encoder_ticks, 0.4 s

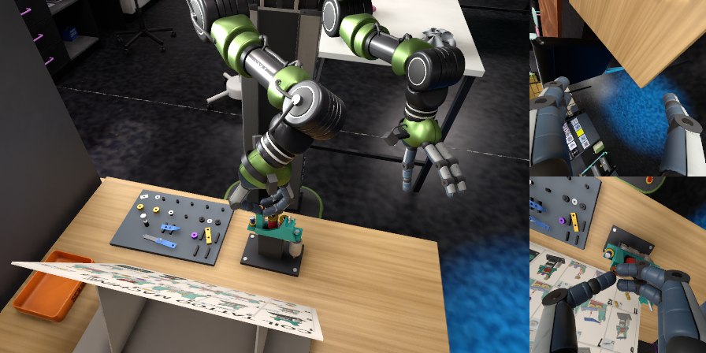R joints -41 31 60 -42 -101 -82, 547 81 1008, 0 -4 -100, -46 89 -4, 0, tips 0 -10 130, 12 7 129, -12 5 130. L joints 29 -16 118 0 -97 0, 413 404 1008, 61 33 -72, -63 -34 -69, 126, tips 0 75 145, 12 -74 147, -12 -74 147. Torso joints 816. Base. Camera 952 165 1533, -68 -13 -72, -20 98 1
1583,2405,2732,1575,901,1119,0,0,-10,130,12,7,129,-12,5,130,2376,1861,3390,2047,940,2045,126,0,75,145,12,-74,147,-12,-74,147,816,0,0,2048

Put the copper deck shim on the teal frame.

1584,2408,2724,1576,906,1122,0,0,-8,129,12,5,130,-12,5,130,2376,1861,3390,2047,940,2046,126,0,75,145,12,-74,147,-12,-74,147,816,0,0,2048
